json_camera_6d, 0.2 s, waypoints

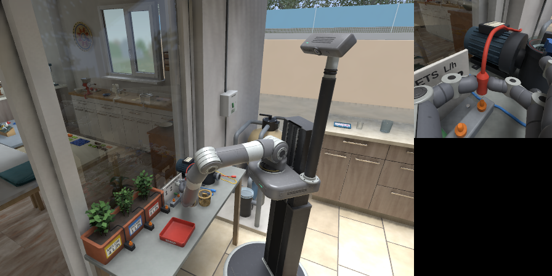R -141 284 1614, -15 -24 96, 99 -6 14, 11, tips 0 -19 157, 30 94 176, 0 15 159, -30 94 177. Base. Camera 1018, -1 -91 -41
{"arm": {"position": [-0.141, 0.284, 1.614], "rotation": [-0.028, -0.970, -0.242, 0.988, -0.064, 0.141], "gripper": 0.011, "thumb": [0.000, -0.019, 0.157], "index": [0.030, 0.094, 0.176], "middle": [0.000, 0.015, 0.159], "ring": [-0.030, 0.094, 0.177]}, "base": [0.000, 0.000, 0.000]}

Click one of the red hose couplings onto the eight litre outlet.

{"arm": {"position": [-0.140, 0.288, 1.617], "rotation": [-0.028, -0.965, -0.260, 0.989, -0.064, 0.132], "gripper": 0.000, "thumb": [0.000, -0.007, 0.151], "index": [0.030, 0.094, 0.176], "middle": [0.000, -0.004, 0.147], "ring": [-0.030, 0.093, 0.176]}, "base": [0.000, 0.000, 0.000]}
